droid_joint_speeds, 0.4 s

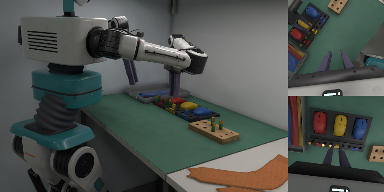R joints 71 50 -67 98 79 -100 71, 479 -268 92, 1 0 -100, -43 -90 0, 22. L joints 83 -9 -74 104 77 -97 39, 286 -163 177, 8 -25 -97, -94 -34 1, 39. Torso joints 341. Base. Camera -759 -920 474, 80 53 -27, 56 -83 2

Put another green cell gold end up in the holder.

[-0.02, 0.47, 0.00, 0.20, 0.14, 0.07, -0.23, 0.82, 0.00, 0.00, 0.00, 0.00, 0.00, 0.00, 0.00, 0.69, -0.001, 0.000, 0.000, 0.000]
